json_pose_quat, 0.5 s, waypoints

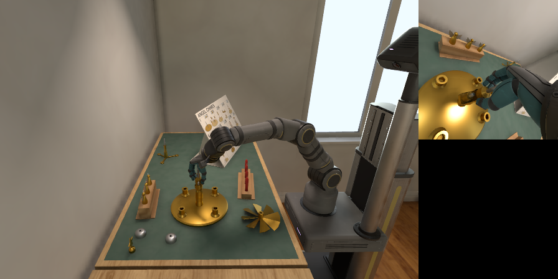R 577 110 928, 0 0 -100, 69 -72 0, 29, tips 13 18 105, 20 60 105, 6 60 105. Base. Camera 533 860 1414, 0 -92 -40, -100 0 -1
{"arm": {"position": [0.577, 0.110, 0.928], "rotation": [0.001, -0.928, -0.371, -0.001], "gripper": 0.029, "thumb": [0.013, 0.018, 0.105], "index": [0.020, 0.060, 0.105], "middle": [0.006, 0.060, 0.105]}, "base": [0.000, 0.000, 0.000]}

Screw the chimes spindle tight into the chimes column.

{"arm": {"position": [0.577, 0.111, 0.928], "rotation": [0.002, -0.612, -0.791, 0.002], "gripper": 0.030, "middle": [0.005, 0.060, 0.105]}}
